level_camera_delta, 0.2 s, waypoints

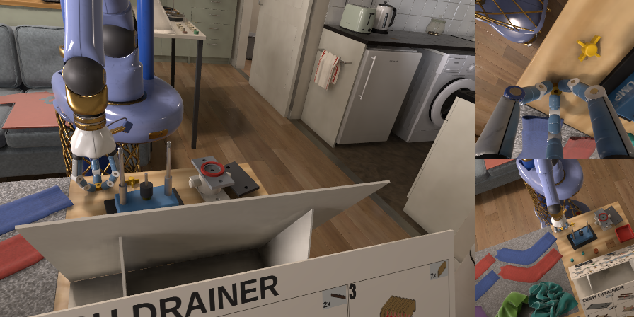R -263 471 606, 0 100 0, 44 0 -90, 12, tips 0 -12 146, 13 7 146, -13 7 146. Base. Camera 1285, 6 52 85, 99 -12 0

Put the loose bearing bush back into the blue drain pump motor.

R500497500500500500488t500507496i490495494m510495494 B500500500
